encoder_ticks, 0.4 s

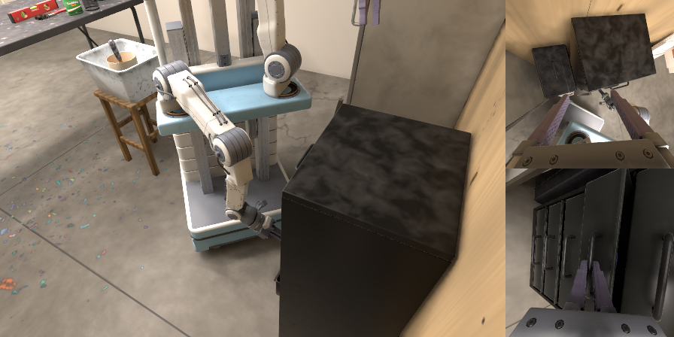R joints -23 98 94 145 64 -89, 641 103 412, 38 72 -58, 42 43 80, 10. L joints 48 -17 96 18 88 172, 516 336 1118, 37 -4 -93, 57 -78 26, 80. Torso joints 528. Camera 1258 -153 1390, -72 15 -68, 25 97 -5
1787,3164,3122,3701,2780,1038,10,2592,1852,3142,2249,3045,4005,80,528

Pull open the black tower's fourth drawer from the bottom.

1915,3208,3273,3638,2904,876,0,2592,1852,3143,2249,3045,4005,80,528
